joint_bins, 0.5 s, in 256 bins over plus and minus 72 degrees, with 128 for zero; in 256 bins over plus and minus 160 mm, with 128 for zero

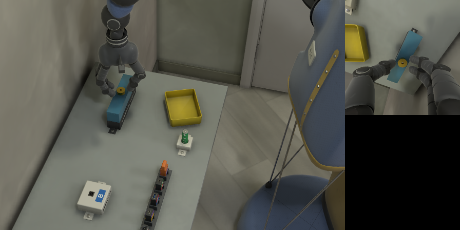R joints 116 32 -109 114 -77 18 168, 697 -109 898, 0 0 -100, 100 4 0, 34, tips 0 -29 176, 15 27 178, -15 28 178. Torso joints 527. Camera 674 1102 2117, -7 -66 -74, -100 9 2

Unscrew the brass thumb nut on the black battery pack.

129 127 125 128 131 128 129 42 128 132 128 128 125 128 128 124 128 128
